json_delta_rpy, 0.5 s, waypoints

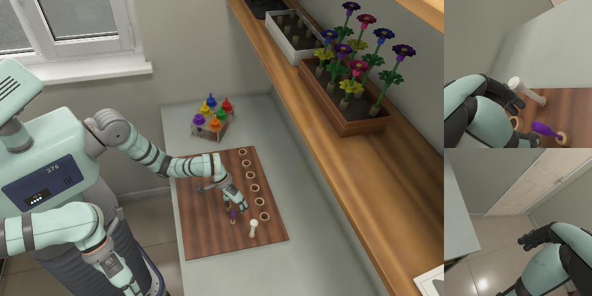R 481 38 363, 0 0 -100, 100 0 0, 81, tips 13 -10 103, 18 89 104, 3 90 105. L 396 459 137, 0 0 -100, -94 -34 0, 36, tips 12 -15 104, 18 -63 106, 3 -64 105. Base. Camera 800 37 1096, -50 45 -74, 66 75 1

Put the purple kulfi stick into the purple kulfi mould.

{"right": {"position": {"x": -0.4, "y": -0.2, "z": 0.1}, "rotation": {"roll": 0.0, "pitch": 0.2, "yaw": 0.0}}, "left": {"position": {"x": 0.4, "y": -0.1, "z": -34.7}, "rotation": {"roll": 0.2, "pitch": 0.0, "yaw": 0.2}, "grip": 0.08, "thumb": {"thumb_x": 0.0, "thumb_y": -15.5, "thumb_z": 0.1}, "index": {"index_x": 0.0, "index_y": 13.7, "index_z": -0.8}, "middle": {"middle_x": 0.0, "middle_y": 16.1, "middle_z": 0.2}}, "base": {"forward": 0.0, "left": 0.0, "turn_left": -0.1}}
